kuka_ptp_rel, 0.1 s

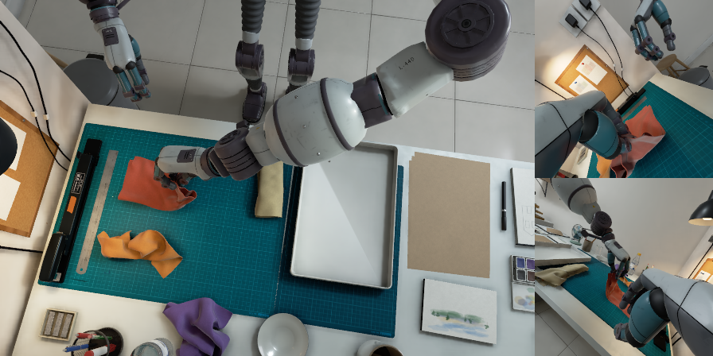R joints -13 27 17 133 50 -53 -9, 450 -301 134, 25 24 -94, 92 24 31, 30, tips 22 33 153, 30 83 155, 6 83 155. L joints 97 19 -116 86 -53 11 114, 677 -177 102, 22 -26 -94, 5 97 -25, 0, tips 21 -45 154, 30 -63 155, 6 -61 155. Torso joints 529. Base. Camera 924 79 1038, -29 -3 -96, -14 99 1

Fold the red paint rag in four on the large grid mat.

R: PTP_REL {A1 0.03, A2 -0.03, A3 -0.04, A4 0.05, A5 -0.11, A6 -0.05, A7 0.06}
R: GRIP(30.4)
L: PTP_REL {A1 3.55, A2 -3.73, A3 -4.14, A4 -0.58, A5 0.99, A6 -0.43, A7 3.79}
